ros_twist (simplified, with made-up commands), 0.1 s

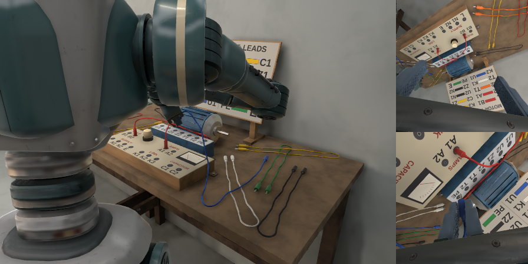R 385 -157 173, 63 -21 -75, 74 46 49, 11. L 420 181 401, 32 -42 -85, 95 19 26, 110. Base. Camera -429 -255 456, 93 4 -37, 4 -100 0

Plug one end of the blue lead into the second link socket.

right_twist: {linear: {x: -0.036, y: 0.146, z: -0.020}, angular: {x: -0.63, y: 0.35, z: 0.73}}
right_gripper: {position: 0.000}
left_twist: {linear: {x: 0.000, y: 0.000, z: 0.000}, angular: {x: 0.00, y: 0.00, z: 0.00}}
left_gripper: {position: 0.110}
cmd_vel: {linear: {x: 0.000, y: 0.000}, angular: {z: 0.00}}
